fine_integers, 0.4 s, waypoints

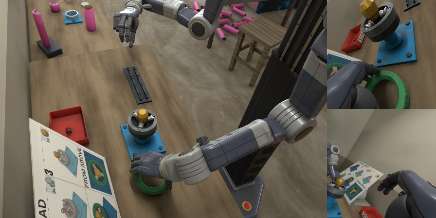R 397 -293 206, 30 69 -65, 42 52 74, 54, tips 15 12 125, 24 81 125, 6 82 125, -10 40 66, -22 39 59. L 434 146 26, 0 0 -100, -53 85 0, 96, tips 15 11 123, 22 -108 123, 4 -107 125, -13 -103 122, -28 -102 104. Base. Camera 578 496 761, -26 -61 -75, -94 33 6
39735,-29264,20640,8100,26539,12616,5443,1475,1210,12454,2379,8130,12546,632,8176,12495,-985,3995,6590,-2175,3864,5921,43361,14625,2627,-8589,30201,44,9600,1512,1076,12339,2167,-10787,12340,360,-10697,12472,-1303,-10332,12155,-2780,-10169,10376,0,0,0

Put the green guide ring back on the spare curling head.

39680,-29273,20676,8095,26535,12620,5459,1436,1143,12487,2379,8146,12547,634,8180,12490,-987,3998,6605,-2157,3864,5924,43503,14246,10461,-11476,29246,-42,8820,1604,-3275,12632,2052,-8096,12921,402,-9126,12648,-1270,-9695,12263,-2769,-9881,10458,14,2,1
